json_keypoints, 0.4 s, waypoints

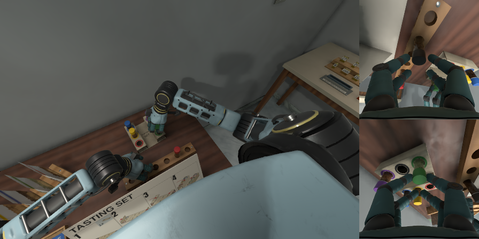R 459 -118 885, 12 32 -94, -94 35 0, 22, tips 19 -18 131, 19 20 131, -19 9 128, -19 -8 128. L 324 -1 887, 13 -32 -94, 92 38 0, 33, tips 19 25 131, 19 -25 131, -19 -24 131, -19 25 131. Base. Camera 112 -38 1472, 45 -29 -84, -54 -84 0
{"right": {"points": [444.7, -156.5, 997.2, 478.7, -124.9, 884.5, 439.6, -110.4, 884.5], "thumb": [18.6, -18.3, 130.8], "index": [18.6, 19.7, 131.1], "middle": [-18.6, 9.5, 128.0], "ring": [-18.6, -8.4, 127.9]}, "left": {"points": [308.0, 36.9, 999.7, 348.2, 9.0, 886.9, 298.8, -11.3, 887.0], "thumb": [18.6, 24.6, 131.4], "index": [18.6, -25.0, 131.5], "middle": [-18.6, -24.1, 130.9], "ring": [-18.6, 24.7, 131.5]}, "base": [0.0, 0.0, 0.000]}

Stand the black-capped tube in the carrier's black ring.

{"right": {"points": [444.3, -156.9, 997.7, 471.2, -122.8, 885.0, 446.3, -113.5, 885.0], "thumb": [18.6, -12.8, 129.3], "index": [18.6, 10.6, 128.0], "middle": [-18.6, 8.4, 128.0], "ring": [-18.6, -7.3, 127.9]}, "left": {"points": [308.2, 37.2, 999.7, 347.0, 8.7, 886.9, 300.5, -10.5, 887.0], "thumb": [18.6, 21.5, 131.4], "index": [18.6, -22.1, 131.5], "middle": [-18.6, -21.8, 131.4], "ring": [-18.6, 21.7, 131.5]}}
